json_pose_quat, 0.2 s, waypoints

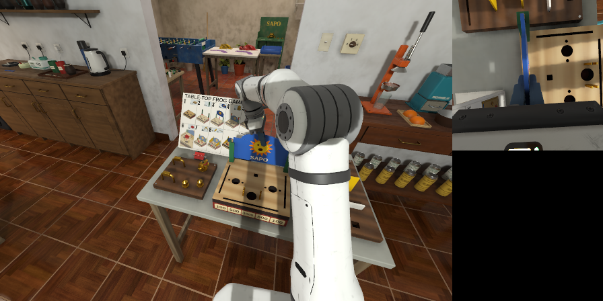R 599 106 180, -5 -37 -93, -99 12 1, 6. Base. Camera 8 164 603, 76 12 -63, 16 -99 0
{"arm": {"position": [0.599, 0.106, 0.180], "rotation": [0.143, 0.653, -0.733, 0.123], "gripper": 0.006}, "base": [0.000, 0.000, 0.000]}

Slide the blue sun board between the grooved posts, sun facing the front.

{"arm": {"position": [0.599, 0.106, 0.163], "rotation": [0.142, 0.653, -0.734, 0.123], "gripper": 0.000}}
